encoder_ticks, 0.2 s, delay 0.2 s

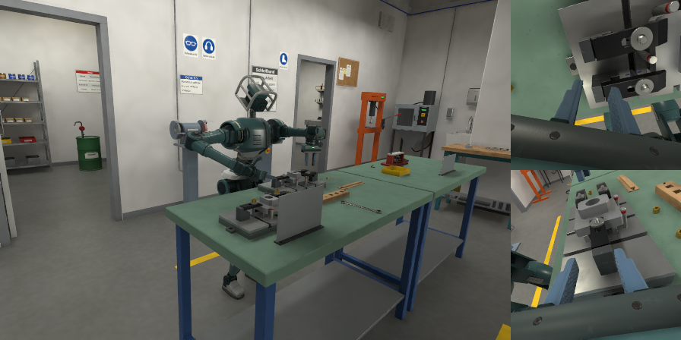R joints 85 84 -107 105 -16 57 -100, 391 -252 105, 10 94 -32, 99 -13 -6, 48. L joints 89 32 -81 105 -88 98 39, 431 98 132, 1 -1 -100, -55 -83 0, 35. Torso joints 399. Base. Camera 1372 -1460 502, -65 73 -23, 74 67 3
3014,2998,831,3237,1868,2701,910,48,3065,2412,1130,3240,1042,3166,2496,35,399,0,0,2048

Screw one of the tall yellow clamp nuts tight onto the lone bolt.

3012,2959,768,3199,1995,2711,755,48,3050,2561,1134,3279,1034,3162,2805,35,399,0,0,2048
